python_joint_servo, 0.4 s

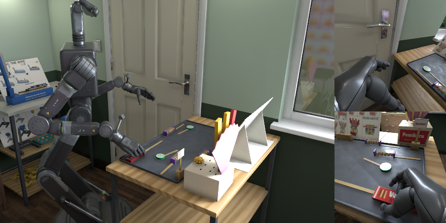R joints -45 3 9 130 2 -36 59, 255 -264 23, 43 40 -81, 67 -74 0, 31, tips 15 15 124, 15 79 126, 6 43 74, -10 40 66, -21 39 59. L joints -20 14 9 132 26 -54 45, 381 224 140, 41 -58 -70, -87 -49 -10, 96, tips 15 12 123, 21 -106 124, 4 -106 125, -13 -107 122, -28 -104 102. Torso joints 381. Base. Camera 60 -1696 789, 22 91 -35, 97 -23 2
right.servo_j([-0.778, 0.058, 0.153, 2.263, 0.038, -0.635, 1.029])
right.gripper.move(0.031)
right.move_thumb(0.015, 0.015, 0.124)
right.move_index(0.015, 0.079, 0.126)
right.move_middle(0.006, 0.043, 0.074)
right.move_ring(-0.010, 0.040, 0.066)
right.move_little(-0.021, 0.039, 0.059)
left.servo_j([-0.341, 0.244, 0.154, 2.301, 0.458, -0.935, 0.781])
left.gripper.move(0.096)
left.move_thumb(0.015, 0.012, 0.123)
left.move_index(0.021, -0.106, 0.124)
left.move_middle(0.004, -0.106, 0.125)
left.move_ring(-0.013, -0.107, 0.122)
left.move_little(-0.028, -0.104, 0.102)
torso.move(0.381)
base.move(0.000, 0.000, 0.000)

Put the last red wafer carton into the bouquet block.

right.servo_j([-0.771, 0.073, 0.136, 2.242, 0.007, -0.623, 1.068])
right.move_ring(-0.010, 0.040, 0.065)
